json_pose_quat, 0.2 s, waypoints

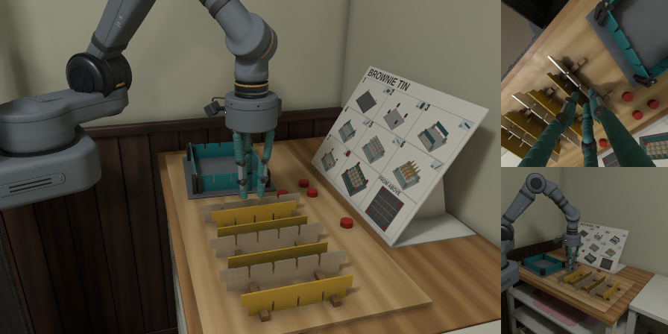R 409 -228 77, 0 1 -100, 31 95 0, 25. Base. Camera -9 -873 470, 50 77 -41, 84 -54 0
{"arm": {"position": [0.409, -0.228, 0.077], "rotation": [0.002, -0.155, -0.988, -0.003], "gripper": 0.025}, "base": [0.000, 0.000, 0.000]}

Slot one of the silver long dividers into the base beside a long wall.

{"arm": {"position": [0.409, -0.228, 0.073]}}
